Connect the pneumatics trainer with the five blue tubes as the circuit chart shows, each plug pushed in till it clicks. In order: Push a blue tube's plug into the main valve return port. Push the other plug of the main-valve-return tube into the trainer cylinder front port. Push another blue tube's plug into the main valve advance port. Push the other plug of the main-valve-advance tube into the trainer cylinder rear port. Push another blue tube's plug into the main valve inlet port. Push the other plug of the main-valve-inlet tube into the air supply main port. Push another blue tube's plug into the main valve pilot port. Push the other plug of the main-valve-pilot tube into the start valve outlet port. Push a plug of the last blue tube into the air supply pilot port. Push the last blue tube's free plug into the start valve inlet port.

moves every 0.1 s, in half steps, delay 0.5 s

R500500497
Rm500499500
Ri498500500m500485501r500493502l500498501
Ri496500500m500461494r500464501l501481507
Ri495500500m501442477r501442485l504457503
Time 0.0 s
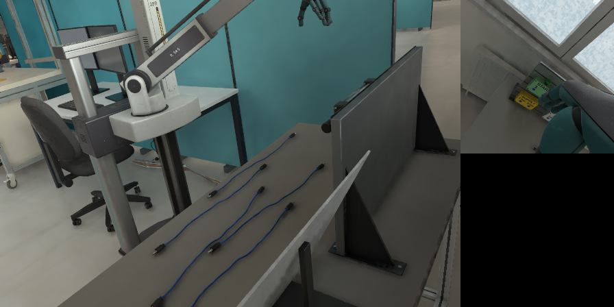C523 R573542592500600500569500427093t515490622i521603619m504605623r487605619l472601598e529504613

Rm502449466r503439464l509440482
Rm502470470r504461462l509451467
Ri499500500r503484472
Rm501497493r501497489l503492483
Rm500499498r500499495
R484514478501500498500t500504500i500497501r500499497
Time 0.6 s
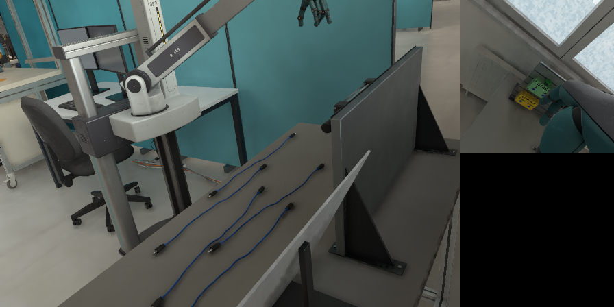C523 R573542592500600500569500427070t515490622i517603619m505548604r488548607l475559602e529504613

R458540449505498496500t500508500i500494502
R441556429508498493500t500510500i500491503
R437562423508498493500t500510499i499490502
R438560426506498495500t500510496i499490497
R436560425506498495500t500511489i500490491
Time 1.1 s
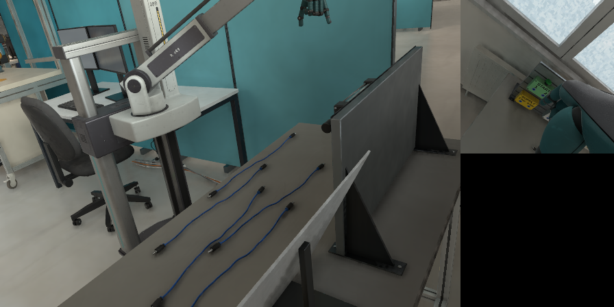C523 R572543591500600500569500427064t515491622i516603619m506536587r491532580l482532571e528505612

R436560425505498494500t500510487i501490486
R439560425505498494500t501509489i502490487
R439560425506498495500t501509493i501490492
R437562423506498495500t501510495i501490497
R436560425506500495500t501510497i501491499
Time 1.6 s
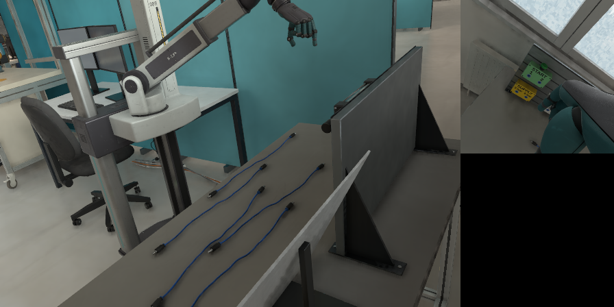C523 R556559573506600506570501429039t515508618i515587618m506536587r491531579l482532571e510520594

R436560425506500495500t500504499i501495498m500500499r500500498l501500499
R436560425505498494500t501511496i502487494m500499496r500499496l501500497
R436560425505498494500t500500499i500498500m500501500r500500499l500501500
R436562425506498495500t501501500m500500501
R438562426506498495500t500498501i499505503
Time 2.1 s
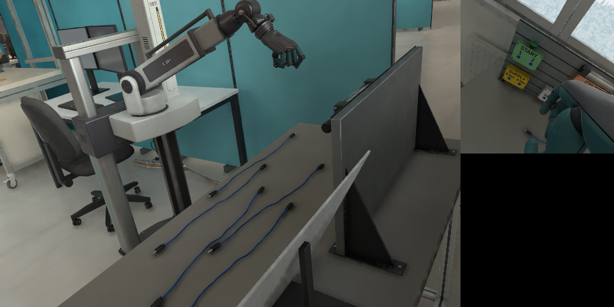C523 R539575555511599512572500430016t517523605i517572606m506536587r491531579l482532571e492535577

R438560426506498495500m500500501
R437560423506500495500
R439560425506500495500
R438562426506498495500
R439562427506498495500
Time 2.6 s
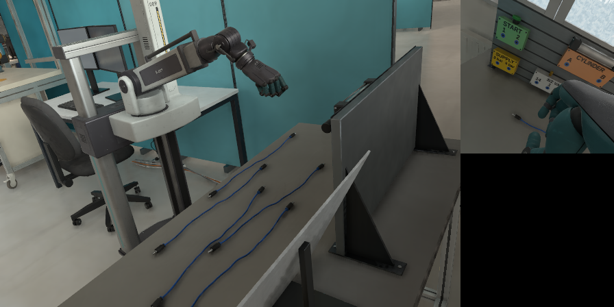C523 R523591536517597518573500432010t518527604i518567605m506536586r491532578l482533570e475549560

R438562426506498495500
R438560426506498495500
R438560426505500496500
R438560426505500496500
R439562427506498495500
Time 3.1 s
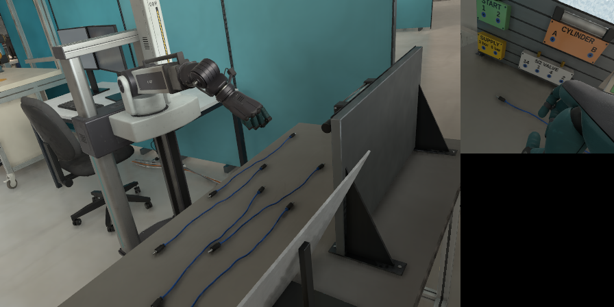C523 R506607517522594525574500433010t517527604i518568605m506536587r491532578l481533570e460564541

R439562427506498495500
R439562427506498495500
R436562428506498495500
R439560427505498496500
R453544445504500498500
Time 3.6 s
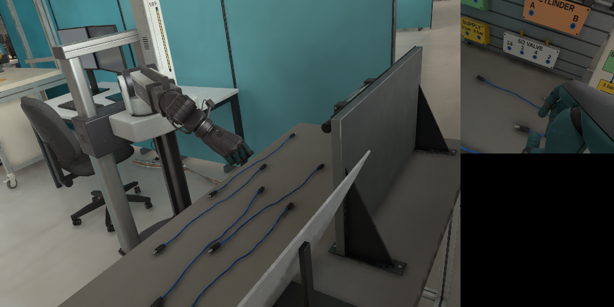C523 R490623499526591531576500435010t517527604i518568605m506536587r491532578l481533570e445578522

R479520474
R496504495
hold
hold
B504502500
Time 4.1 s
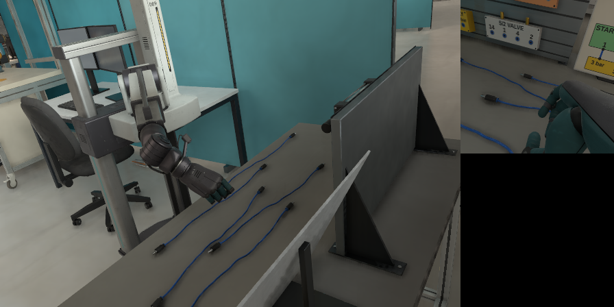C523 R475638481530588536577500436010t517527604i518568605m506536587r491532578l481533570e431592502

B514507500
B528513500
B540519500
B548523500
B553526500
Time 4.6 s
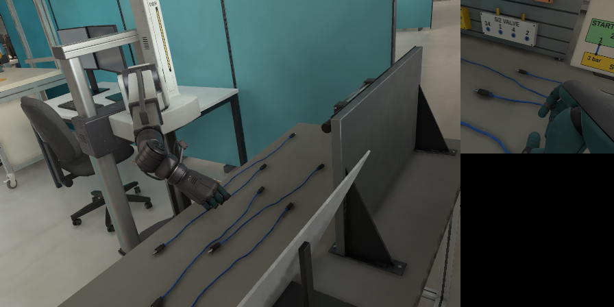C523 R474638481530588536576500436010t517527604i518568605m506536587r491532578l481533570e431593502

B552525500
B547522500
B537518500
B525512500
hold
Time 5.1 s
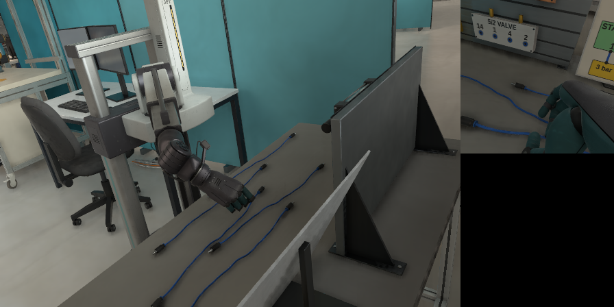C523 R496638472530588536576500436010t517527604i518568605m506536587r491532578l481533570e453593493

hold
hold
hold
hold
hold
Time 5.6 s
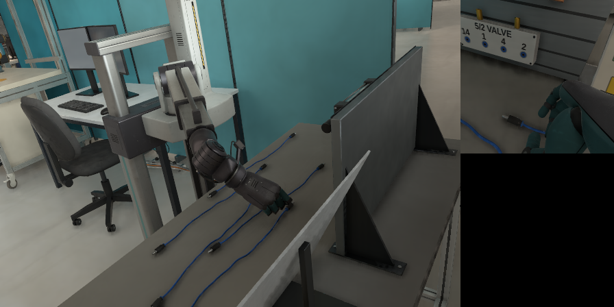C523 R514639466530588536577501436010t517527604i518568605m506536587r491532578l481533570e470593487

hold
R519512512
R538526523
R543534527
R534532521
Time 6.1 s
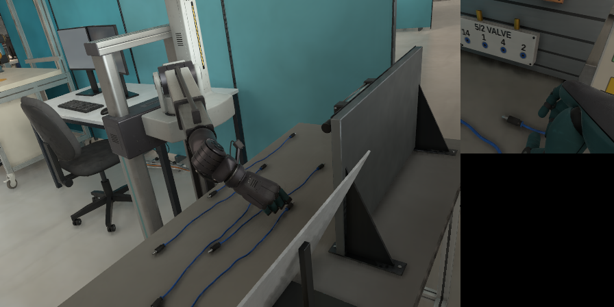C523 R513638466530588536576500436010t517527604i518568605m506536587r491532578l481533570e470593487

R524532515
R513530510
R505520504
hold
hold
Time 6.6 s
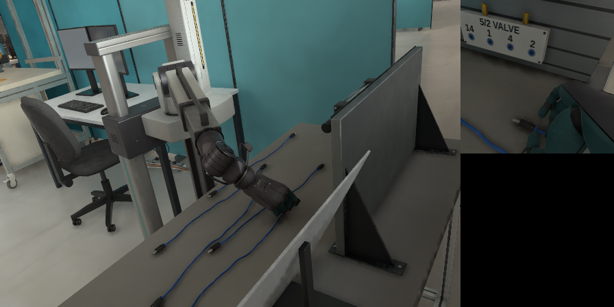C523 R520644471530588536577501436010t517527604i518568605m506536587r491532578l481533570e476598491

Rt500502500i500499501
R502506501t500505500i500496500
hold
R500506500i500496500
Ri501496500
R501506498t500502500
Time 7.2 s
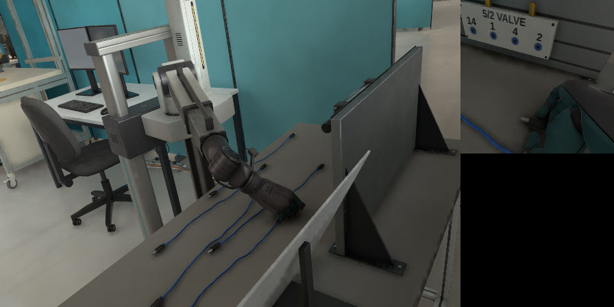C523 R522648472530588536576500435010t517527604i518568604m506536587r491532578l481533570e477601492

Ri500496500
Rt499503501i500496500
Rt499503501i500496500
Rt499500500i500500501
Rt499502499i500498498m500499499r500499498l501500500
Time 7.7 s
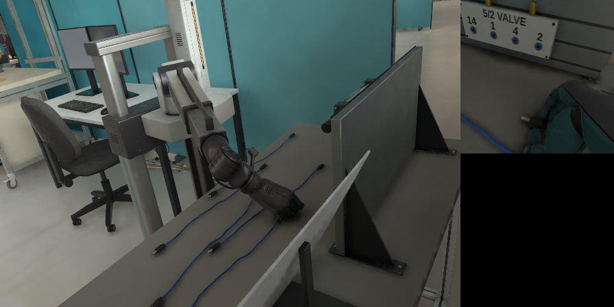C523 R522648472530588536576500435001t518532603i519561604m506536587r491532578l481533570e477601492

Rt500505497i501495496m500498496r500499496l501499497
Rt500507497i501493496l502499496
R501500498m500498496r500499496
R501486498500502500500t499507497i501492496m500498496r500499496l502500496
R502470501498506499500t499505497i501493497m500498496r500499496l501499496
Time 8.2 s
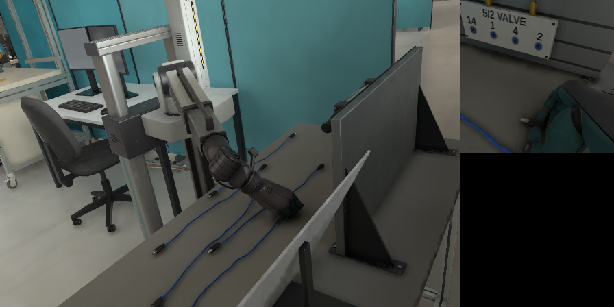C523 R522648472530588536576500435000t518534603i519558604m506536587r491532578l482533570e477601492

R505450506497518498500t500503498i501496498m500499496r500499496l501499496
R512440514496530495500t500502498i501496498m500499496r500499496l501499496
R529452531496536495500m500499496r500499496
R545472546495536496500t500503498i501495497m500499496r500499496
R557482557495536496500i501494497m500499496r500499496l500501498
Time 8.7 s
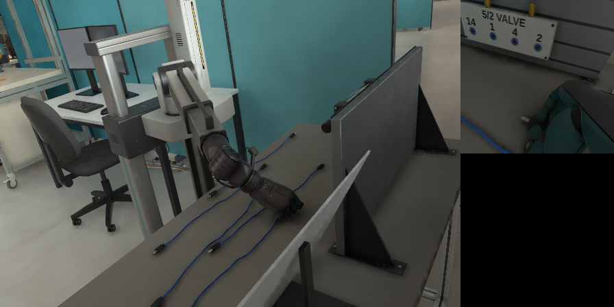C523 R522645472531588535575500434000t518536604i519558603m506533580r491530573l483531563e477599493

R557484560494536498500t500505497i501493496r500500496
R556484562494538498500i501492496m500500497
R557484557494538498500t500506496r500500497
R567484547494536498500m500501498r500500497l501500500
R576484539494536498500m500501498
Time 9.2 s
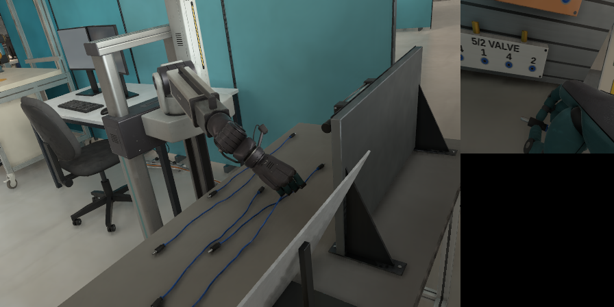C523 R531635480542588521552495415000t519536604i519559604m507532574r492528568l483530559e484591514

R579484541494538498500
R569486544494538498500
R532490521494538498500
R492496491494536498500
R468502469493536500500
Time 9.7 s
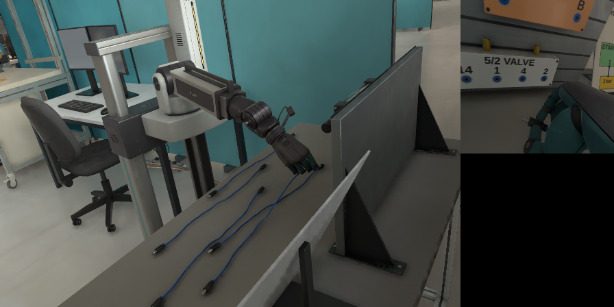C523 R548631493547588500521489403000t519536604i519558604m507532571r492528565l483531557e501588539

R464504458494538501500
R470504450493538502500
R476504445493538502500
R479506442493538502500
R479506437495538504500
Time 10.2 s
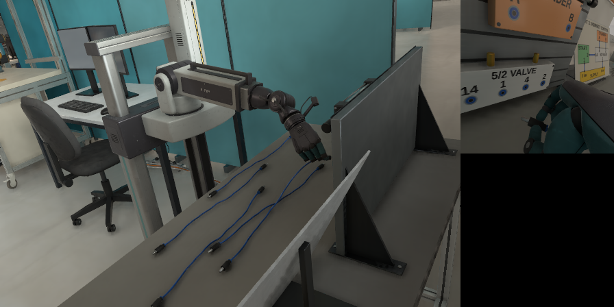C523 R553628496545587480488483402000t519536604i519558604m507533570r492528565l483531557e513588550

R483510435495538504500
R490514433495536504500
R503520435498528503500
R513522445498518503500
R512516467499510502500t500505496i502493496
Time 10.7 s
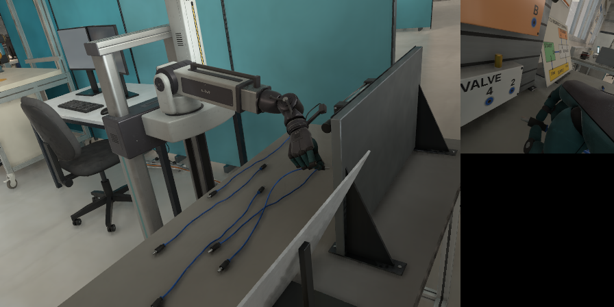C523 R547629481534586462457478413000t519536604i519558604m507533570r492528565l483531557e521591543

Rt500503498i501496498
Rt499502498m500500501r500501499l500500502
Rm500500502
R501500496i500496498m500500503r500501500l500500503
R514500485
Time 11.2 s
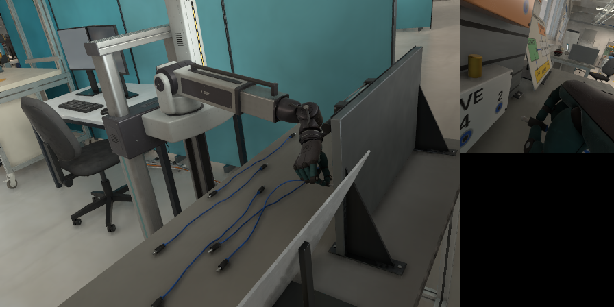C523 R547633467523585453440474424000t519536604i519558604m507533570r492528565l483531557e532595530

R525500476
R532500474
R528498476
R522498481
R514500488
